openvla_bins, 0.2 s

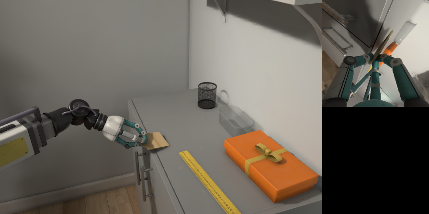R -63 119 1021, 88 41 23, 47 -77 -43, 1, tips 0 -12 146, 5 4 146, -6 4 146. Camera 1430, -3 -87 -48

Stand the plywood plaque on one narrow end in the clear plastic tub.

127 112 119 128 129 126 0 128 128 128 128 128 128 128 128 128
